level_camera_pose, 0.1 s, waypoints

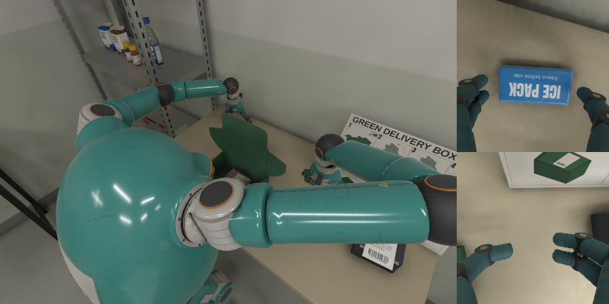R 263 667 487, 14 98 16, 75 0 -67, 46, tips 0 -32 129, 12 31 131, -12 31 131. L -7 756 1000, 9 98 18, 88 1 -48, 118, tips 0 68 146, 12 -67 147, -12 -67 147. Base. Camera 1573, -5 70 72, 100 7 0
R566667372514598516575500433046t500500500i500500500m500500500 L498689500509598518588501452118t500500500i500500500m500500500 B500500500

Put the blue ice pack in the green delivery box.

R566667372513598517575501434047m500500499 L498694500509598518588501452112t500497500i500504500m500504500 B499500500
